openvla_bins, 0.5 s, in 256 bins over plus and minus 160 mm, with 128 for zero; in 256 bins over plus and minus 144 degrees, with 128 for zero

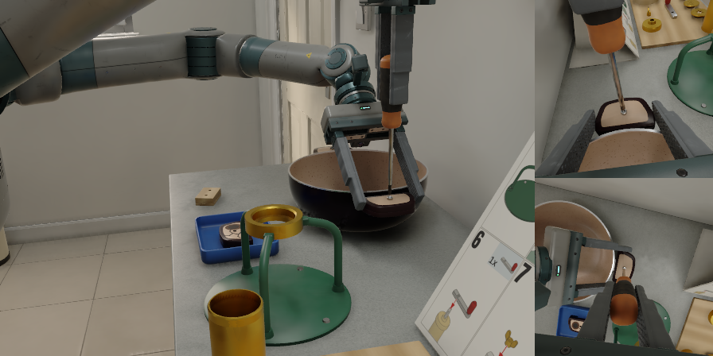R 175 -119 764, 5 95 31, 25 29 -92, 29. L 182 28 820, 18 84 -51, -98 10 -17, 81. Base. Camera 383, -4 -95 -32

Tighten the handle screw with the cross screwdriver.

128 128 128 126 77 111 0 128 128 128 128 128 128 149 128 128 128
